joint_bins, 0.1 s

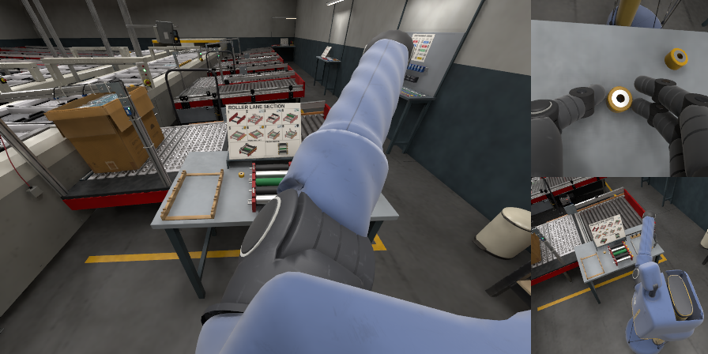R joints 32 116 -125 73 -30 79 36, -185 -904 27, 7 67 -74, 97 13 20, 33, tips 0 -29 177, 15 27 178, -15 27 178. Torso joints 673. Base. Head -74 37. Camera 73 -94 653, 22 -77 -60, -96 -28 0

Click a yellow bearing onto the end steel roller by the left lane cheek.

128 128 128 128 128 128 128 46 128 127 128 128 130 128 128 131 128 128 128 128 128 128 128
